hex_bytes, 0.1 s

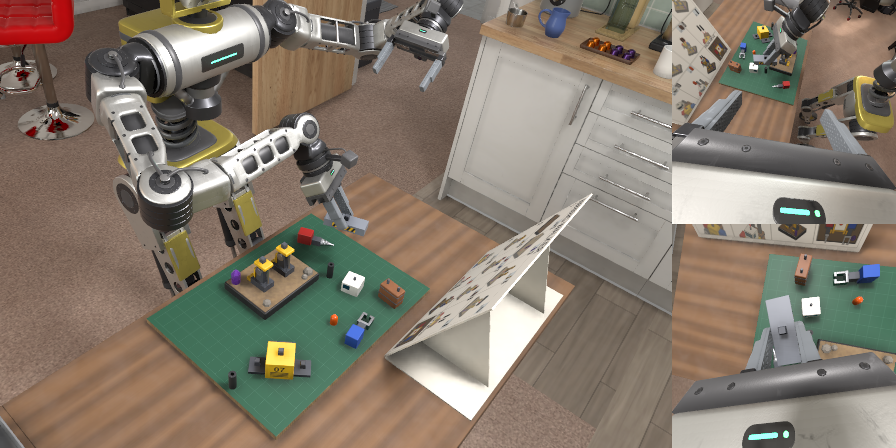R 89 720 879, 50 85 -17, -32 0 -95, 31. L 197 524 1151, -46 59 -66, -82 0 57, 110. Base. Camera 1666, 6 64 76, 99 -10 0

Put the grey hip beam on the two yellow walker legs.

7B18747818B18036E1CF0800800800800800800000800800800
